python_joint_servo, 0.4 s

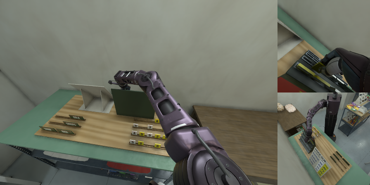R joints 95 28 -124 45 94 -62 68, 648 -297 196, -18 17 -97, 65 -72 -25, 0, tips 13 34 105, 20 46 106, 6 47 105, -8 35 47, -18 35 43. Torso joints 787. Base. Camera 121 -54 680, 63 -46 -63, -59 -81 0
arm.servo_j([1.655, 0.497, -2.163, 0.792, 1.636, -1.074, 1.183])
arm.gripper.move(0.000)
arm.move_thumb(0.013, 0.034, 0.105)
arm.move_index(0.020, 0.046, 0.106)
arm.move_middle(0.006, 0.047, 0.105)
arm.move_ring(-0.008, 0.035, 0.047)
arm.move_little(-0.018, 0.035, 0.043)
torso.move(0.787)
base.move(0.000, 0.000, 0.000)

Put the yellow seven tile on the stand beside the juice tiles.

arm.servo_j([1.621, 0.474, -2.142, 0.698, 1.653, -1.066, 1.130])
arm.move_thumb(0.014, 0.045, 0.101)
arm.move_index(0.019, 0.040, 0.103)
arm.move_middle(0.005, 0.043, 0.103)
arm.move_ring(-0.008, 0.036, 0.047)
